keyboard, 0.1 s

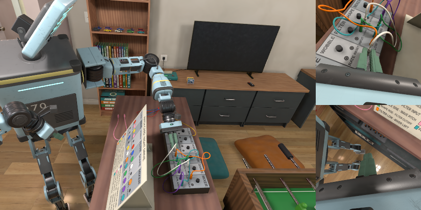R -379 596 611, 33 85 41, 77 0 -63, 0. L 131 707 701, 22 64 -74, -96 1 -28, 9. Base. Camera 781, 4 55 83, 100 -7 0

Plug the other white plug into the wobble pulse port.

L> f1 x5
